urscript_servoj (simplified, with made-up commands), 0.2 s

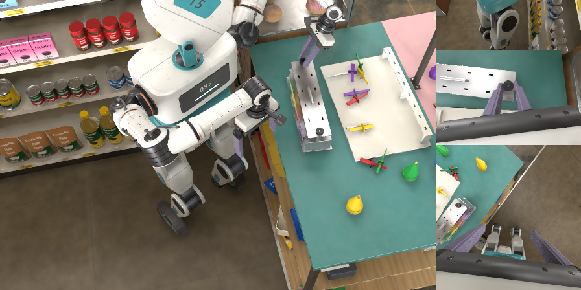R joints 122 10 -89 90 -59 96 -98, 373 14 367, 0 0 -100, 0 -100 0, 128. L joints 37 128 -80 112 129 -65 40, 122 504 128, -14 -36 -92, -94 34 1, 29. Torso joints 375. Base. Camera 964 -540 1728, -42 29 -86, 64 76 -6
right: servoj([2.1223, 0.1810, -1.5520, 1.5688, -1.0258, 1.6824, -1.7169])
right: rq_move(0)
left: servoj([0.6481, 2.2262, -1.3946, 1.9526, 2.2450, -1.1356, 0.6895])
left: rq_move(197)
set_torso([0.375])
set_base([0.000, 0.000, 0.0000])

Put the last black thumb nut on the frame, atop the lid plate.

left: rq_move(167)
set_base([0.000, 0.000, -0.0003])
